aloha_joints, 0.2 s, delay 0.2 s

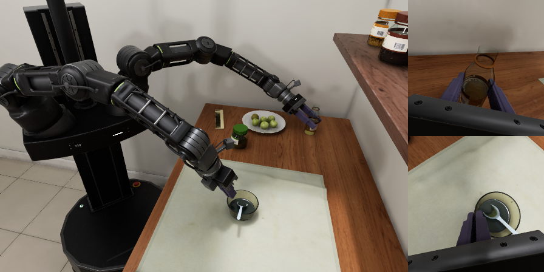R joints -42 84 -25 44 38 52 89, 577 284 814, 3 46 -89, 95 26 17, 5. L joints -82 -67 -124 56 22 27 79, 452 830 821, 86 27 -44, 31 -95 0, 47. Torso joints 541. Camera 1014 -78 1427, -70 43 -58, 52 85 0
[-1.431, -1.174, -2.158, 0.985, 0.378, 0.470, 1.379, 0.43, -0.736, 1.470, -0.430, 0.766, 0.665, 0.907, 1.560, 0.04, 0.541]

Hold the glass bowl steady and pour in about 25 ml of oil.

[-1.413, -1.119, -2.153, 1.043, 0.382, 0.460, 1.405, 0.38, -0.737, 1.469, -0.431, 0.768, 0.664, 0.906, 1.561, 0.04, 0.540]
